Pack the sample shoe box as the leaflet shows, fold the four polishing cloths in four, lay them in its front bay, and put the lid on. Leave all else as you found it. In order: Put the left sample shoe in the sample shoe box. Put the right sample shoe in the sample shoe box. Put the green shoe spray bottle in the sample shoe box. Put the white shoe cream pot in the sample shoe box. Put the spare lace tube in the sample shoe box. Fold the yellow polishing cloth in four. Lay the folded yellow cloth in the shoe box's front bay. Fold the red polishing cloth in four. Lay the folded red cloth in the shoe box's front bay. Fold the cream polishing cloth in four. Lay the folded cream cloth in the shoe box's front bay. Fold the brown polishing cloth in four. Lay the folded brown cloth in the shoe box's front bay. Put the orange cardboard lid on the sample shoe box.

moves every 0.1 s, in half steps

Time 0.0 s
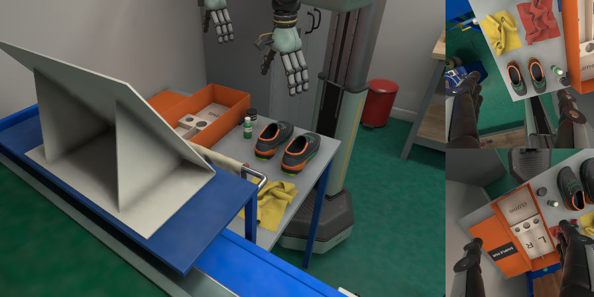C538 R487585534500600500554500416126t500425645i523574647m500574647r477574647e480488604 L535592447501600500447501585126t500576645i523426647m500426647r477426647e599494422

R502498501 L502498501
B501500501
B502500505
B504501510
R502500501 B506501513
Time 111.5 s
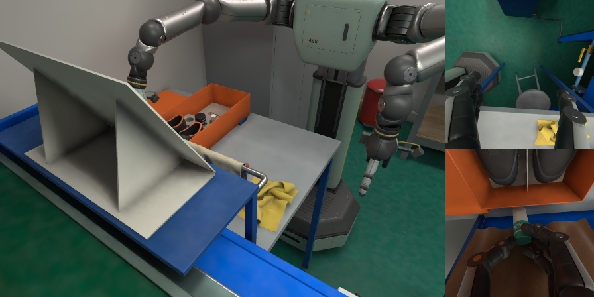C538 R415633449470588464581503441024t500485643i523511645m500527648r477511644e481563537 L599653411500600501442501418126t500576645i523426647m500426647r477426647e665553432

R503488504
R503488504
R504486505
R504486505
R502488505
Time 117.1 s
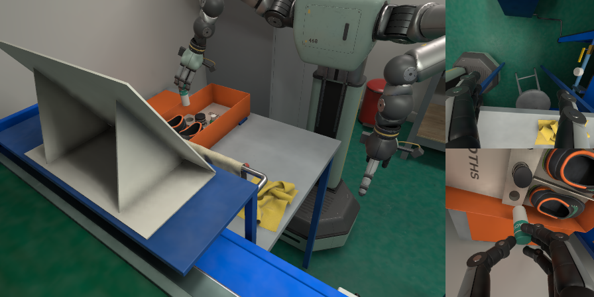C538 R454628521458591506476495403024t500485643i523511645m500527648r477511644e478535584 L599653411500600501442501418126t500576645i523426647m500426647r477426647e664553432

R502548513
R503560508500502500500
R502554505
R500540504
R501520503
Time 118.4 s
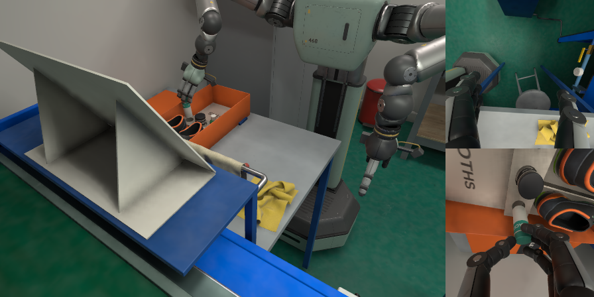C538 R454643523459591507473495404024t500485643i523511645m500527648r477511644e474542581 L599653411500600501442501418126t500576645i523426647m500426647r477426647e665553432

hold
R500498500
hold
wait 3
R502500501
R504504502
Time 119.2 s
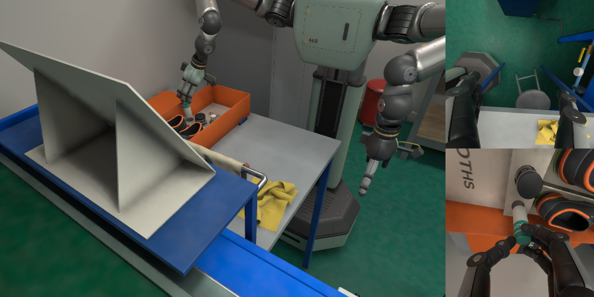C538 R454643522459591507473495404024t500485643i523511645m500527648r477511644e474542581 L599653411500600501442501418126t500576645i523426647m500426647r477426647e665553432

R504506502
R504506502
R502506501
R502506501
R502506501
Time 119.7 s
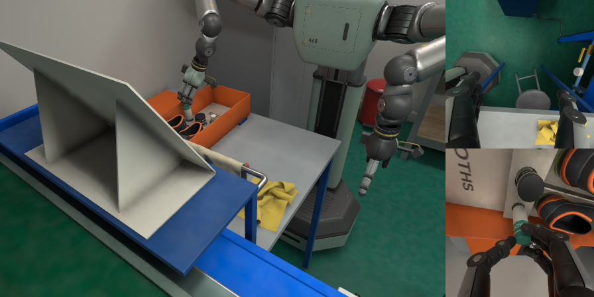C538 R454645522459591507473495404024t500485643i523511645m500527648r477511644e474543580 L599653411500600501442501418126t500576645i523426647m500426647r477426647e665553432

R502506501
R502506501
R502506501
R501506503
R501506503
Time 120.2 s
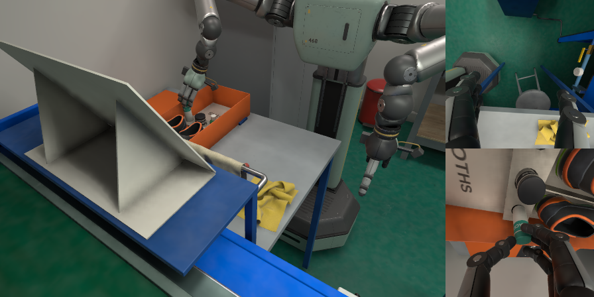C538 R454647522459591507473495404024t500485643i523511645m500527648r477511644e473544579 L599653411500600501442501418126t500576645i523426647m500426647r477426647e665553432

R501506503
R502506501
R502508501
R502508501
R501506503
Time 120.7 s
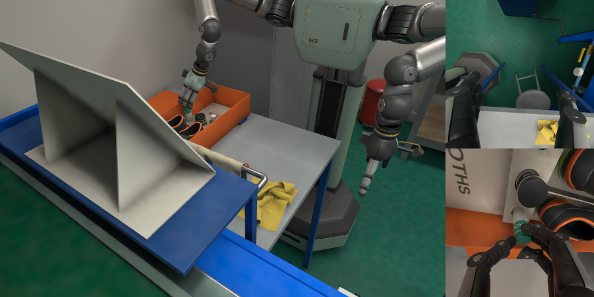C538 R454650522459591507473495404024t500485643i523511645m500527648r477511644e473545579 L599653411500600501442501418126t500576645i523426647m500426647r477426647e665553432

R501506503
R501506503
R502506501
R502506501
R502506501
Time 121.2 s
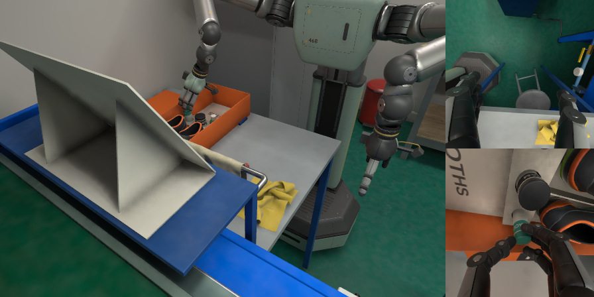C538 R454652522459591507473495404024t500485643i523511645m500527648r477511644e472546578 L599653411500600501442501418126t500576645i523426647m500426647r477426647e665553432

R504508502
R504508502
R501506503
R499506502
R502498501
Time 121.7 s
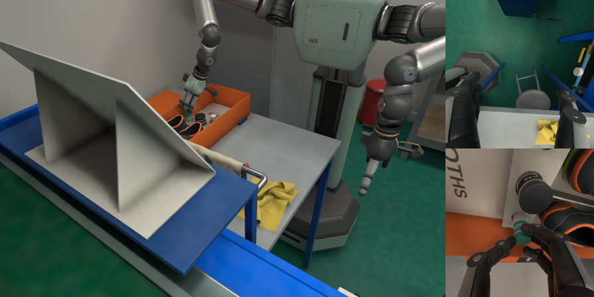C538 R454654522459591507473495404024t500485643i523511645m500527648r477511644e472547577 L599653411500600501442501418126t500576645i523426647m500426647r477426647e665553432

hold
hold
hold
R501498503
hold
hold
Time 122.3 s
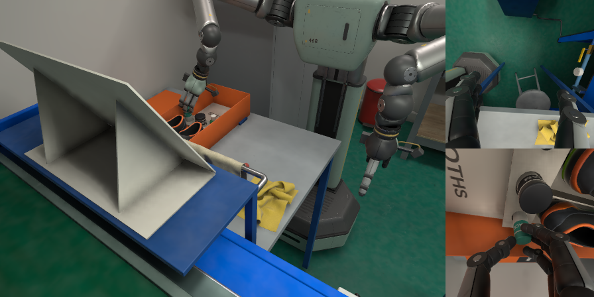C538 R454653522459591507473495404024t500485643i523511645m500527648r477511644e472547578 L599653411500600501442501418126t500576645i523426647m500426647r477426647e665553432

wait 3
Rt500508498m500486497r500499500
Rt500503499m500495499
Rt500499500m500501500r500501500
Ri500501500
Rt500499500i500502500r500502500
Rt500499500m500501500r500502500
Rt500497499i500504500m500503499r500504500
hold
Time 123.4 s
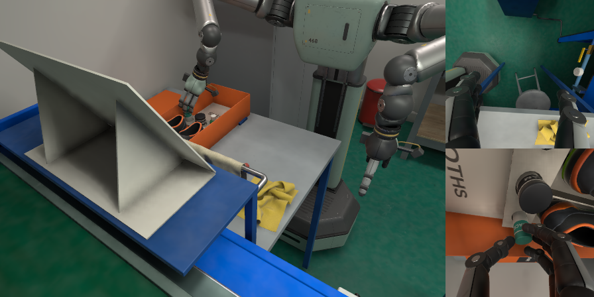C538 R454653522459591507473495404030t500482643i523514645m500530648r477514644e472547578 L599653411500600501442501418126t500576645i523426647m500426647r477426647e665553432

Rt500497500i500504500m500501499r500504500
Rt500496501i500506501m500497499r500505501
Rt500494502i500508502r500507502
Rt500491502i500510502m500500499r500510502
Rm500501500
